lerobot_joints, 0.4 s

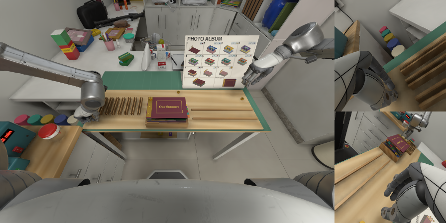R joints 93 79 -123 71 -21 76 61, 583 -438 141, 1 1 -100, -18 98 1, 22, tips 15 32 134, 25 70 136, 7 70 136, -11 43 71. L joints 97 70 -123 122 -108 83 -18, 431 385 24, 1 0 -100, 0 -100 0, 0, tips 17 -42 133, 18 -62 134, 7 -47 79, -11 -44 69. Torso joints 617. Base. Head 0 55. Camera 126 -2 537, 57 0 -82, 0 -100 0
{"right_j1.pos": 93.2, "right_j2.pos": 79.2, "right_j3.pos": -122.9, "right_j4.pos": 70.6, "right_j5.pos": -20.5, "right_j6.pos": 76.0, "right_j7.pos": 61.3, "right_grip.pos": 21, "right_thumb_x.pos": 15.4, "right_thumb_y.pos": 31.6, "right_thumb_z.pos": 134.1, "right_index_x.pos": 25.3, "right_index_y.pos": 69.9, "right_index_z.pos": 135.6, "right_middle_x.pos": 7.3, "right_middle_y.pos": 69.9, "right_middle_z.pos": 135.6, "right_ring_x.pos": -10.6, "right_ring_y.pos": 43.3, "right_ring_z.pos": 71.3, "left_j1.pos": 97.3, "left_j2.pos": 70.2, "left_j3.pos": -123.3, "left_j4.pos": 121.8, "left_j5.pos": -108.4, "left_j6.pos": 83.2, "left_j7.pos": -17.6, "left_grip.pos": 0, "left_thumb_x.pos": 17.3, "left_thumb_y.pos": -42.0, "left_thumb_z.pos": 132.8, "left_index_x.pos": 17.8, "left_index_y.pos": -61.7, "left_index_z.pos": 134.0, "left_middle_x.pos": 6.7, "left_middle_y.pos": -47.1, "left_middle_z.pos": 79.1, "left_ring_x.pos": -10.7, "left_ring_y.pos": -43.7, "left_ring_z.pos": 69.5, "t1.pos": 617.5, "forward.pos": 0.0, "left.pos": 0.0, "turn_left.pos": 0.0, "pan.pos": 0.0, "tilt.pos": 54.9}

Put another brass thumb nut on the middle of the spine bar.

{"right_j1.pos": 84.5, "right_j2.pos": 74.7, "right_j3.pos": -123.7, "right_j4.pos": 63.5, "right_j5.pos": -17.4, "right_j6.pos": 75.0, "right_j7.pos": 52.3, "right_grip.pos": 21, "right_thumb_x.pos": 15.8, "right_thumb_y.pos": 30.7, "right_thumb_z.pos": 134.9, "right_index_x.pos": 25.3, "right_index_y.pos": 69.9, "right_index_z.pos": 135.6, "right_middle_x.pos": 7.5, "right_middle_y.pos": 70.8, "right_middle_z.pos": 135.4, "right_ring_x.pos": -10.6, "right_ring_y.pos": 43.2, "right_ring_z.pos": 71.4, "left_j1.pos": 96.7, "left_j2.pos": 69.8, "left_j3.pos": -123.4, "left_j4.pos": 121.5, "left_j5.pos": -108.6, "left_j6.pos": 82.8, "left_j7.pos": -17.6, "left_grip.pos": 3, "left_thumb_x.pos": 16.7, "left_thumb_y.pos": -36.6, "left_thumb_z.pos": 134.1, "left_index_x.pos": 17.0, "left_index_y.pos": -65.6, "left_index_z.pos": 135.2, "left_middle_x.pos": 6.7, "left_middle_y.pos": -47.1, "left_middle_z.pos": 79.1, "left_ring_x.pos": -10.7, "left_ring_y.pos": -43.7, "left_ring_z.pos": 69.2, "t1.pos": 617.6, "forward.pos": 0.0, "left.pos": 0.0, "turn_left.pos": 0.0, "pan.pos": 0.0, "tilt.pos": 54.9}
